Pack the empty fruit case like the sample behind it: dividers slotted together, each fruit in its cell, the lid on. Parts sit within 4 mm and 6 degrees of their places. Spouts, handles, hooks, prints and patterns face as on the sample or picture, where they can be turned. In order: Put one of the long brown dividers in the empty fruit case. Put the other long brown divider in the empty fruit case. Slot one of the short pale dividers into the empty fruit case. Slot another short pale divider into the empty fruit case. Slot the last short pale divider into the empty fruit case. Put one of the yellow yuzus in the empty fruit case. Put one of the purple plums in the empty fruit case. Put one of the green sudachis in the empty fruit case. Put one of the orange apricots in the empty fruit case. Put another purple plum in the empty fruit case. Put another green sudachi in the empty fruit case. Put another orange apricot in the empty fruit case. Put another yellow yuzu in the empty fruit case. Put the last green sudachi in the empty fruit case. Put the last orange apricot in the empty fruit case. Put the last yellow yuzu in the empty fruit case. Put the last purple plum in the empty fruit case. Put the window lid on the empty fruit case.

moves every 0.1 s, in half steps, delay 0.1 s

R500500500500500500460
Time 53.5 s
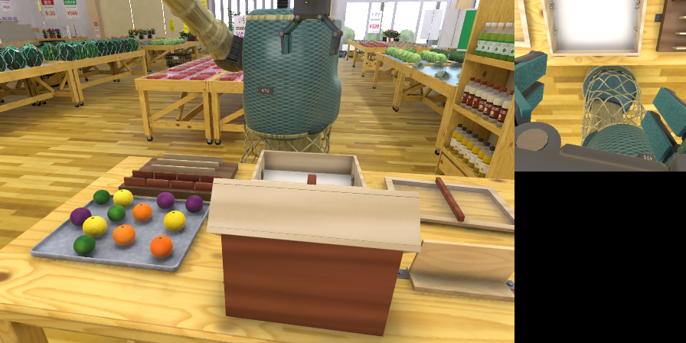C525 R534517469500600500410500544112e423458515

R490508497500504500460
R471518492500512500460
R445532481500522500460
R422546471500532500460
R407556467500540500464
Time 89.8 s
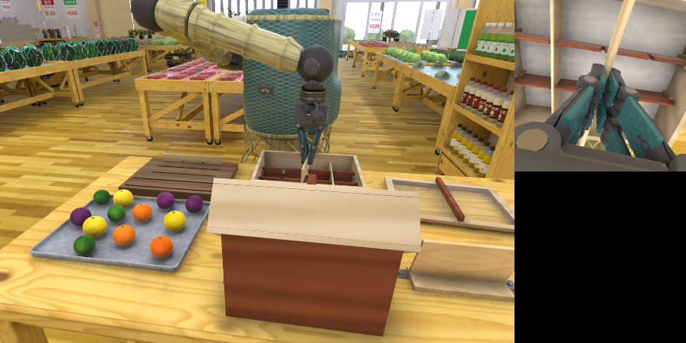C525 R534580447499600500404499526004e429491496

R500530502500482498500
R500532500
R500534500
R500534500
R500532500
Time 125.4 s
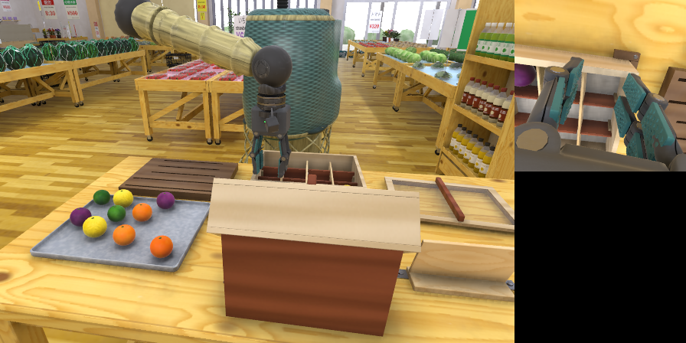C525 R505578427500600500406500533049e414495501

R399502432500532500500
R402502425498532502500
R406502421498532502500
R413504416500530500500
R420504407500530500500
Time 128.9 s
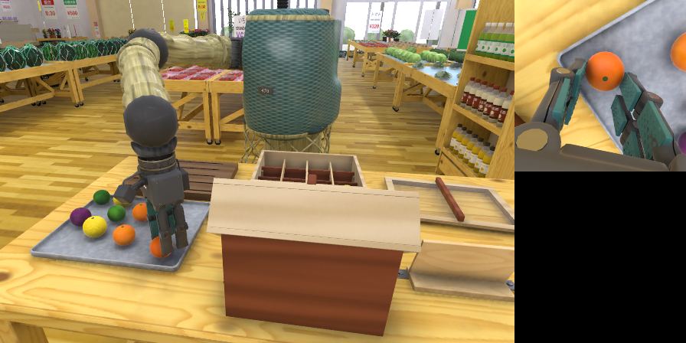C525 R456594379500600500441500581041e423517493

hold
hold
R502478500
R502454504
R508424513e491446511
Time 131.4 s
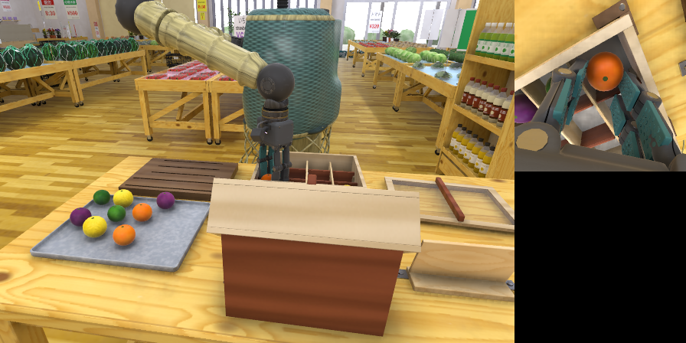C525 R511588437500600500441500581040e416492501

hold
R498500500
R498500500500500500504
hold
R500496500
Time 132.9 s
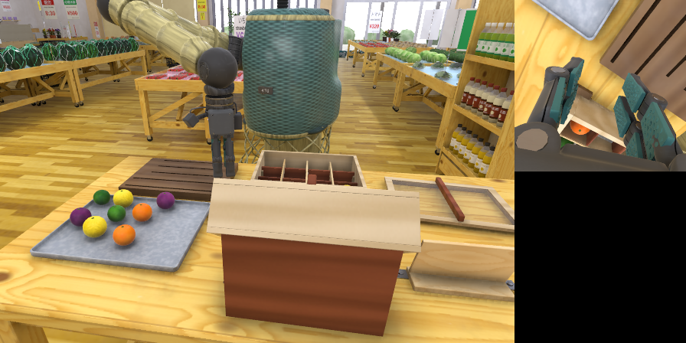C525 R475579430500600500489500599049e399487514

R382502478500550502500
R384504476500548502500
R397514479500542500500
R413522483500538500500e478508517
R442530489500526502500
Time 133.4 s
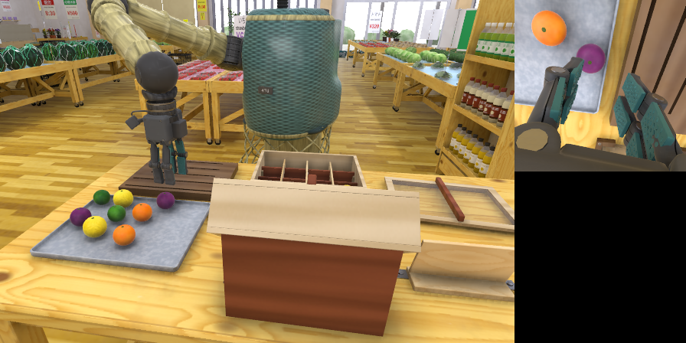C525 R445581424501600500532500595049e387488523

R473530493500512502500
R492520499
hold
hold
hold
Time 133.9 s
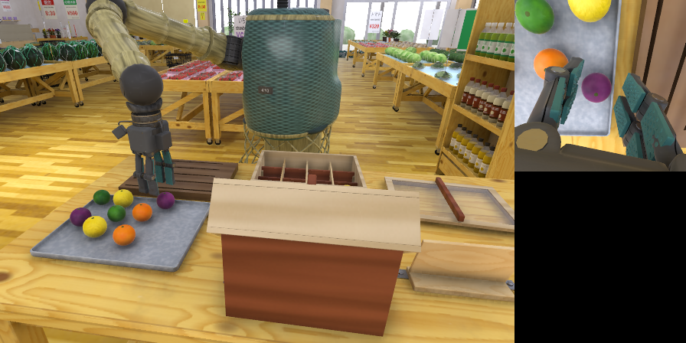C525 R439586423500600500541500591049e385490524

hold
R502506500
R500510500
R500512500
R500510500
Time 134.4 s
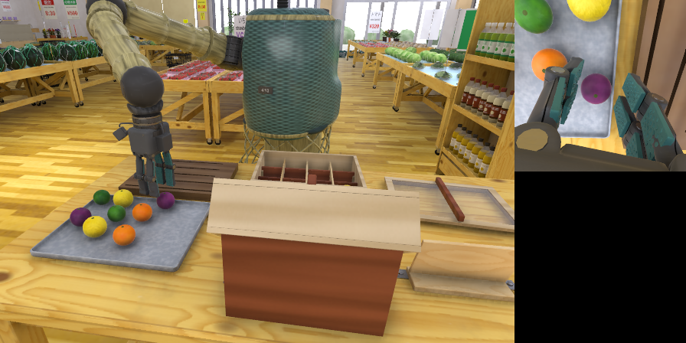C525 R439588423500600500541500591049e386491523

R500510500
R500510500
R502510500
R502510500
R500510500
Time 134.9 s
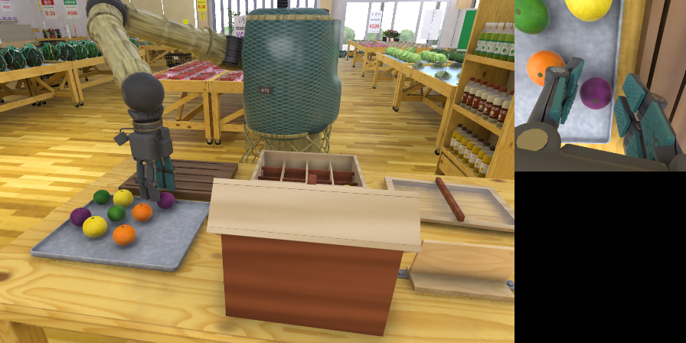C525 R439591423500600500540500591049e386492523

R500510500
R500510500
R500510500
hold
hold
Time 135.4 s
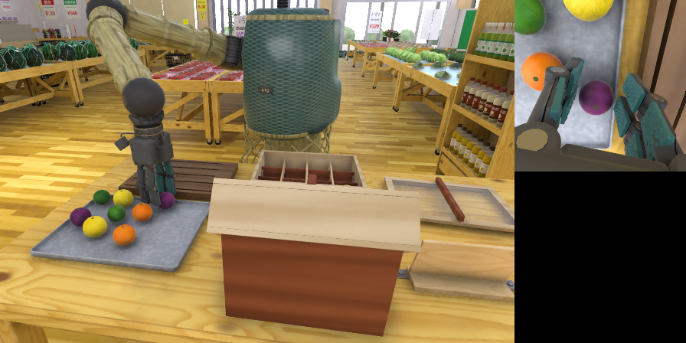C525 R439594423500600500540500591049e386494522

R500500500500500500489
hold
hold
hold
hold
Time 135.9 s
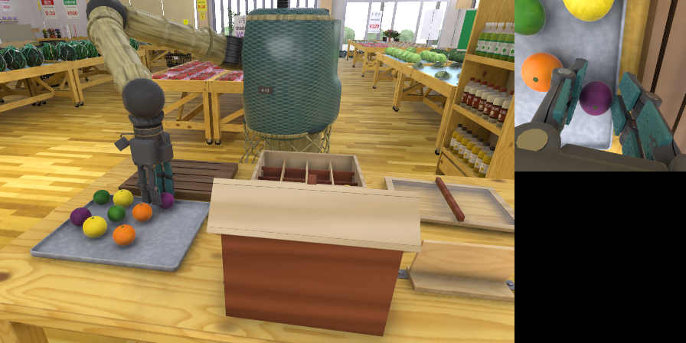C525 R439594423500600500540500591039e386494522

hold
R502480502
R504456501
R514428502
R531412504500498500500
R566424510500496500500
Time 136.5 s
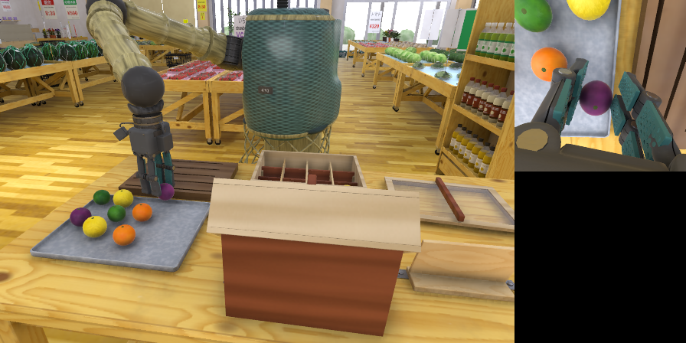C525 R441582424500600500540500592040e387487524

R599452516500494500500
R617478520500492500500
R622492521500492500500
R622500521500492500500
R622500521500492500500
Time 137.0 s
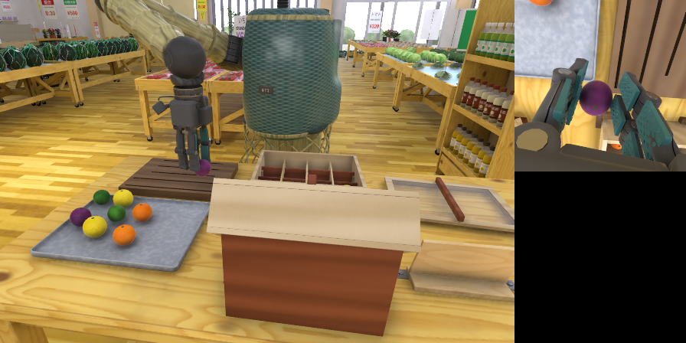C525 R469573429500600500534501594040e399480517

R622500521500492500500
R620498521500492500500
R622498521500492498500
R624500521500492498500
R622500521502492500500
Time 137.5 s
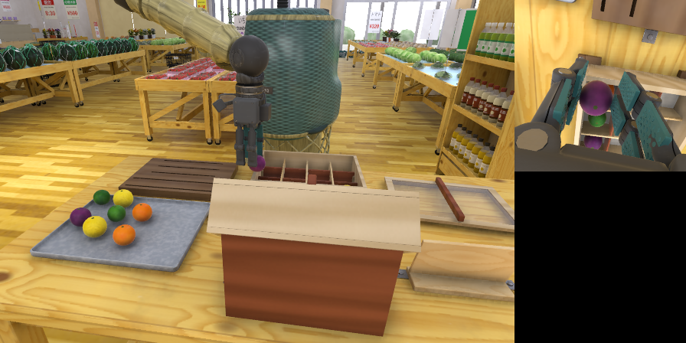C525 R502573435499600499527501596040e417477507

R622498521500492500500
R619500519500492498500
R622500521500492498500e587496469
R622500521500492500500
R620502521500492500500
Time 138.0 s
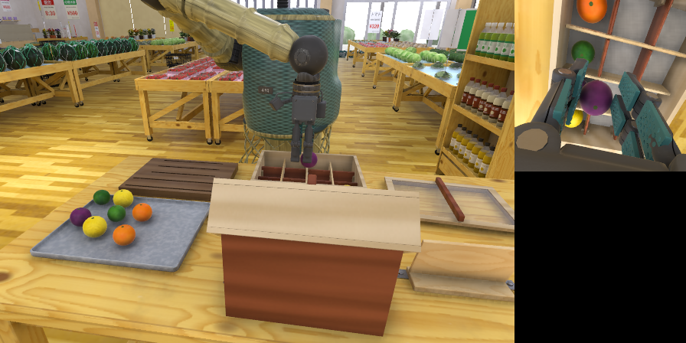C525 R535574440499600500520500598040e441476498

R599520518500494498500
R568542512500496498500
R535554506
R510554503
R500542500
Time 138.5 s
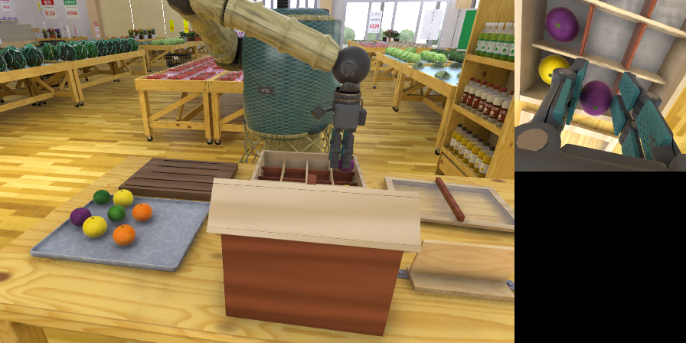C525 R555581444499600500516500599040e454481493

R498530500
R498516500
hold
hold
hold
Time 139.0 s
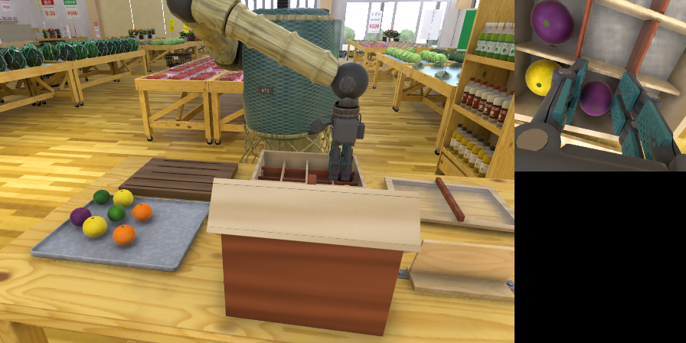C525 R555588444500600500516500599040e455485491

R500500500500500500506
hold
hold
hold
R500488500
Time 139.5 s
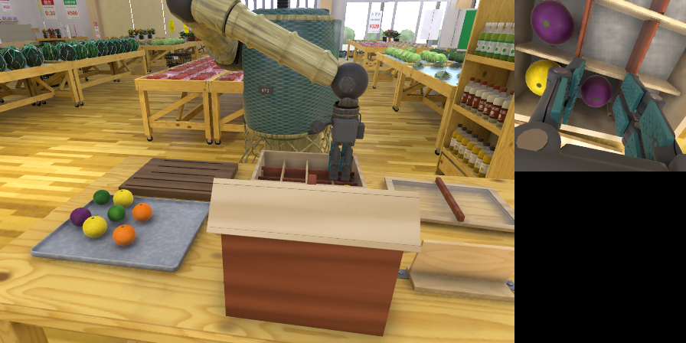C525 R555588444500600500516500599046e455485491

R500466500
R478454499
R441456495
R408468491e423476528
R386486488e409484531
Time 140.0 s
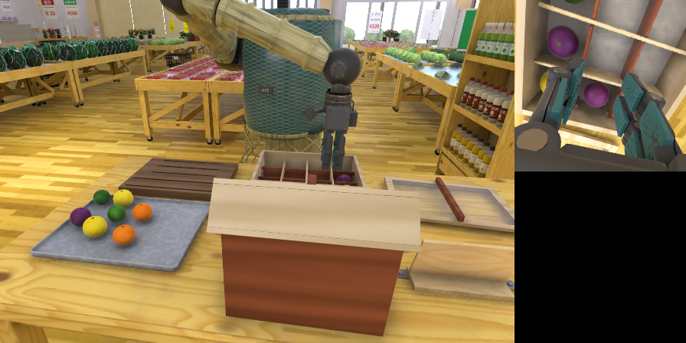C525 R546579443500600500516500599046e449480494

R379498487
R375502487
R378502489
R376500489500500500500
R377500487
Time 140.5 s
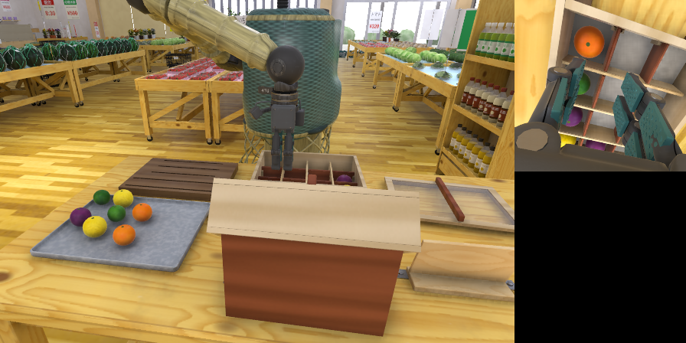C525 R513579440500600500516500599046e423479503

R377502487
R377502487
R378502489
R378500489
R379500487
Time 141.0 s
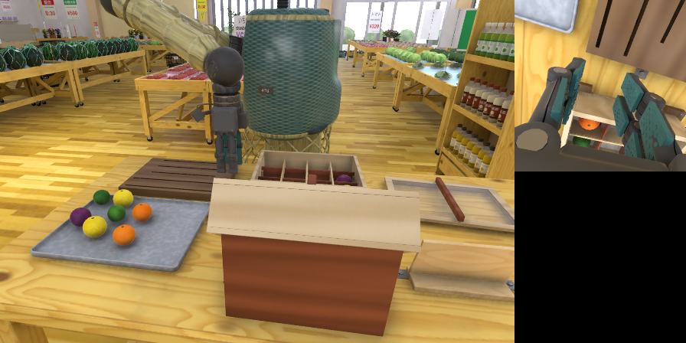C525 R479579436501600500516500599046e400482515

R377500487
R377502487
R377500487
R379500487
R377502487
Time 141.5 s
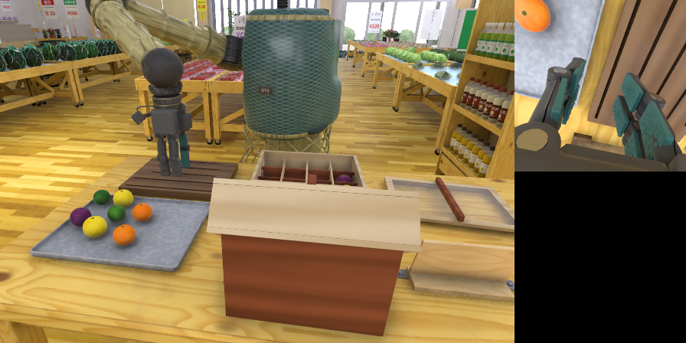C525 R445579432501600500516500599046e384486527

R378502489
R380502489
R379500487
R384506488
R396514489
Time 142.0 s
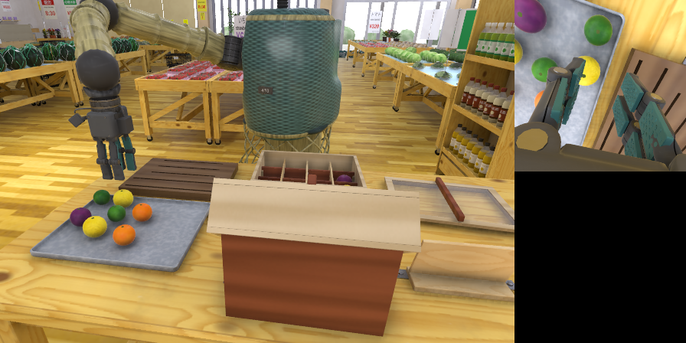C525 R409580428501600500516500599046e372492539

R418524492
R455532495
R484526498
R496512499
hold
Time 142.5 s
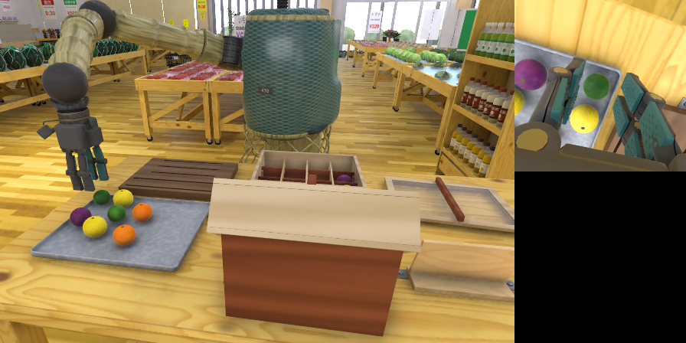C525 R396586427500600500516500599046e369497540

hold
hold
R502502500
R502506500
R502508500
R502510500
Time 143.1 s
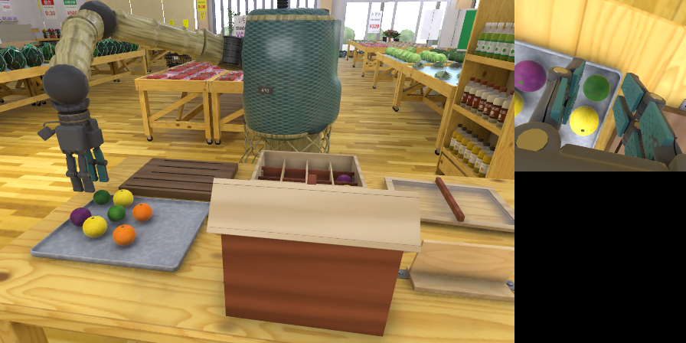C525 R396587427500600500516500599046e369497540

R502510500
R502510500
R500508500
R500508500
R500508500
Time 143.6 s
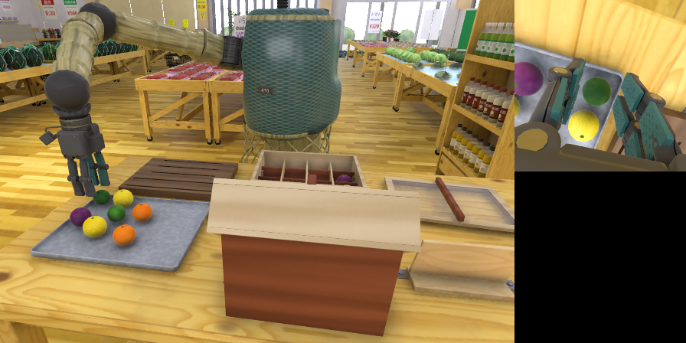C525 R396590427500600500516500599046e369499539

R502510500
R502510500
R500510502
R500508502
R500508500
